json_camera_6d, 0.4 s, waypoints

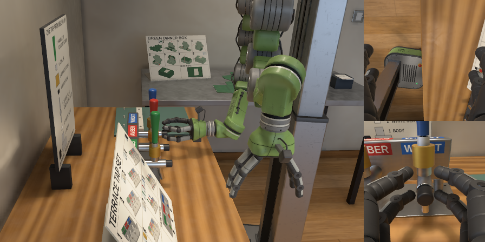R -59 32 1324, -100 2 -9, -9 -39 91, 26, tips 18 -21 147, 18 20 147, -18 21 147, -18 -21 147. L 185 149 795, -4 92 39, -100 -1 -8, 126, tips 18 74 147, 18 -74 147, -18 -74 147, -18 74 147. Base. Camera 648, 4 -92 -39
{"right": {"position": [-0.059, 0.032, 1.324], "rotation": [0.017, -0.919, -0.394, -0.087, -0.394, 0.915], "gripper": 0.026, "thumb": [0.018, -0.021, 0.147], "index": [0.018, 0.020, 0.147], "middle": [-0.018, 0.021, 0.147], "ring": [-0.018, -0.021, 0.147]}, "left": {"position": [0.185, 0.149, 0.795], "rotation": [0.072, 0.392, -0.917, -0.996, -0.012, -0.083], "gripper": 0.126, "thumb": [0.018, 0.074, 0.147], "index": [0.018, -0.074, 0.147], "middle": [-0.018, -0.074, 0.147], "ring": [-0.018, 0.074, 0.147]}, "base": [0.000, 0.000, 0.000]}

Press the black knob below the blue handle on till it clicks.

{"right": {"position": [-0.054, 0.032, 1.324], "rotation": [0.022, -0.921, -0.389, -0.087, -0.389, 0.917], "gripper": 0.028, "thumb": [0.018, -0.022, 0.147], "index": [0.018, 0.021, 0.147], "middle": [-0.018, 0.022, 0.147], "ring": [-0.018, -0.023, 0.146]}, "left": {"position": [0.185, 0.150, 0.795], "rotation": [0.072, 0.392, -0.917, -0.996, -0.012, -0.083], "gripper": 0.126, "thumb": [0.018, 0.074, 0.147], "index": [0.018, -0.074, 0.147], "middle": [-0.018, -0.074, 0.147], "ring": [-0.018, 0.074, 0.147]}, "base": [0.000, 0.000, 0.000]}
